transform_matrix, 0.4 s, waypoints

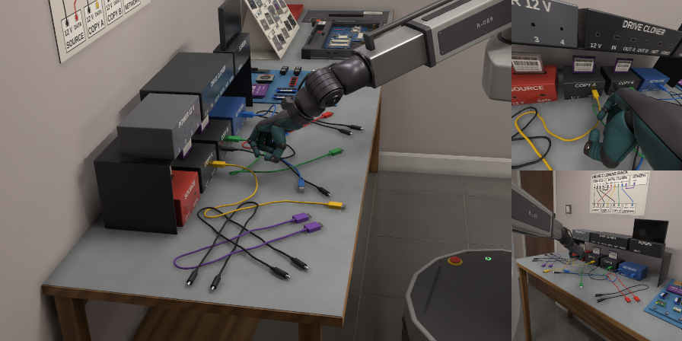R 575 487 69, 14 42 -90, 91 -41 -5, 5, tips 17 31 103, 18 65 105, 6 36 87, -8 31 78, -18 32 70. Base. Camera -21 1781 777, 38 -80 -46, -91 -41 -4
matrix: 0.390 0.910 0.143 0.575 0.810 -0.413 0.418 0.487 0.439 -0.047 -0.897 0.069; gripper: 0.005; thumb: 0.017 0.031 0.103; index: 0.018 0.065 0.105; middle: 0.006 0.036 0.087; ring: -0.008 0.031 0.078; little: -0.018 0.032 0.070
base: 0.000 0.000 0.000

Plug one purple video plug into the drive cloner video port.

matrix: -0.019 0.998 -0.060 0.550 0.908 0.042 0.416 0.508 0.418 -0.046 -0.907 0.065; gripper: 0.004; thumb: 0.017 0.030 0.104; ring: -0.008 0.031 0.077; little: -0.018 0.033 0.070
